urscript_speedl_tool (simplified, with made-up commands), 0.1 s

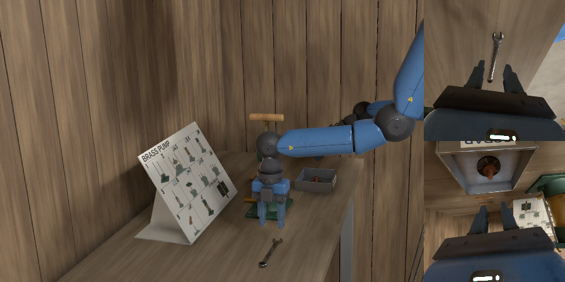R 347 599 1838, -70 70 15, -20 0 -98, 31. L 128 629 1356, 0 100 1, 92 1 -39, 42. Base. Camera 1497, -2 27 96, 100 6 0

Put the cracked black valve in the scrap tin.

halt
